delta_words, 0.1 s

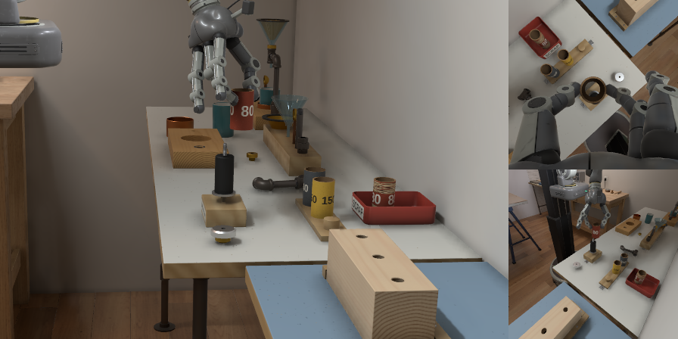R -18 248 1640, 41 86 -30, -60 0 -80, 41, tips 0 -34 176, 30 98 175, 0 31 178, -30 98 175. Camera 1330, 1 24 97, 100 -3 0

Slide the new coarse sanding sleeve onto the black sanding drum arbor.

R left 27 down 10 away 9 tipaway 0 close 15t500506499i500500500m500491498r500500500
